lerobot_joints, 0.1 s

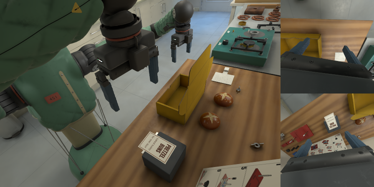R joints 117 16 -83 89 117 -104 78, 681 115 1176, 0 0 -100, 0 100 0, 110. L joints -37 84 65 125 103 -116 33, 469 576 990, 0 0 -100, 0 100 0, 110. Torso joints 459. Base. Camera 910 -30 1402, -62 42 -66, 66 74 -15
{"right_j1.pos": 117.4, "right_j2.pos": 15.8, "right_j3.pos": -83.2, "right_j4.pos": 89.0, "right_j5.pos": 116.6, "right_j6.pos": -103.6, "right_j7.pos": 78.0, "right_grip.pos": 100, "left_j1.pos": -36.6, "left_j2.pos": 83.7, "left_j3.pos": 65.2, "left_j4.pos": 125.2, "left_j5.pos": 102.7, "left_j6.pos": -115.8, "left_j7.pos": 33.0, "left_grip.pos": 100, "t1.pos": 458.7, "forward.pos": 0.0, "left.pos": 0.0, "turn_left.pos": 0.0}

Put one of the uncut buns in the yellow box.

{"right_j1.pos": 117.4, "right_j2.pos": 16.2, "right_j3.pos": -83.1, "right_j4.pos": 89.4, "right_j5.pos": 116.6, "right_j6.pos": -103.6, "right_j7.pos": 78.0, "right_grip.pos": 100, "left_j1.pos": -36.6, "left_j2.pos": 83.9, "left_j3.pos": 65.3, "left_j4.pos": 125.4, "left_j5.pos": 102.9, "left_j6.pos": -115.8, "left_j7.pos": 33.4, "left_grip.pos": 100, "t1.pos": 458.6, "forward.pos": 21.1, "left.pos": 40.1, "turn_left.pos": 5.0}
